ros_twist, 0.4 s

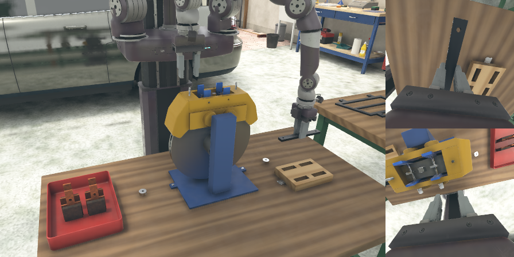R 301 -52 1087, 1 1 -100, -5 -100 -1, 40. L 347 420 798, 1 1 -100, 100 0 1, 23. Base. Camera 1196 -398 1377, -82 33 -46, 37 93 1

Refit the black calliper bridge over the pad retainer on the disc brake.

right_twist: {linear: {x: 0.081, y: -0.204, z: -0.009}, angular: {x: 0.00, y: 0.01, z: -0.41}}
right_gripper: {position: 0.040}
left_twist: {linear: {x: 0.007, y: -0.088, z: 0.229}, angular: {x: 0.00, y: 0.00, z: 0.00}}
left_gripper: {position: 0.000}
cmd_vel: {linear: {x: 0.000, y: 0.000}, angular: {z: 0.000}}
